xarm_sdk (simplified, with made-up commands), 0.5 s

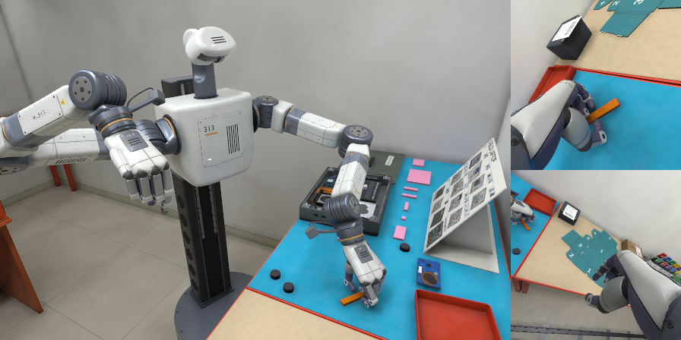R 460 -340 337, 0 0 -100, 98 18 0, 15, tips 15 25 125, 15 68 125, 6 43 74, -10 41 66, -22 39 60. L 648 42 -1, 0 0 -100, -97 23 0, 12, tips 17 -28 106, 17 -66 108, 6 -43 74, -10 -40 66, -21 -39 60. Base. Camera 991 -495 628, -74 53 -41, 60 80 -5
right.set_servo_cartesian([460.2, -339.8, 337.0, 180.0, 0.0, 100.3])
right.set_gripper_position(135)
right.move_thumb(14.6, 25.3, 124.7)
right.move_index(15.4, 68.0, 125.3)
right.move_middle(6.3, 43.1, 74.3)
right.move_ring(-9.8, 40.5, 66.4)
right.move_little(-21.6, 39.0, 60.0)
left.set_servo_cartesian([647.8, 42.1, -0.5, -179.8, -0.2, -103.4])
left.set_gripper_position(106)
left.move_thumb(16.9, -27.8, 106.2)
left.move_index(17.4, -66.1, 107.6)
left.move_middle(6.4, -43.4, 74.1)
left.move_ring(-9.7, -39.9, 66.4)
left.move_little(-21.5, -39.3, 60.0)
base.move(0.0, 0.0, 0.0)

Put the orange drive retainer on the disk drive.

right.move_thumb(14.7, 25.8, 124.8)
right.move_index(15.0, 67.7, 125.5)
right.move_middle(6.3, 43.2, 74.5)
right.move_ring(-9.8, 40.6, 66.5)
right.move_little(-21.4, 39.0, 59.5)
left.set_servo_cartesian([647.9, 42.2, -0.2, -179.7, -0.2, -103.4])
left.set_gripper_position(18)
left.move_thumb(17.8, -33.8, 106.2)
left.move_index(18.2, -57.6, 107.7)
left.move_middle(6.4, -43.4, 74.3)
left.move_ring(-9.8, -40.0, 65.7)
left.move_little(-20.8, -39.2, 59.9)
